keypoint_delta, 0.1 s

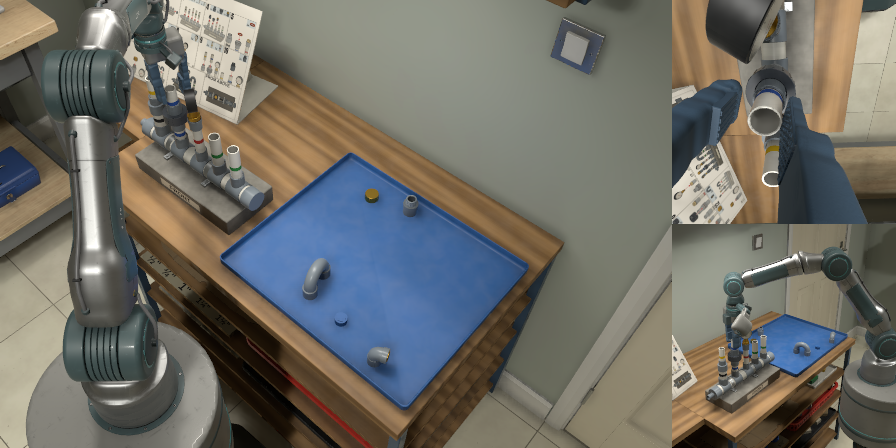R -368 954 1134, 0 100 -1, -87 -1 -49, 37. Base. Camera 1209, 1 78 63, 100 -1 0

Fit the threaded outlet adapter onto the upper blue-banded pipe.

R499457500500500499500500499 B500500500
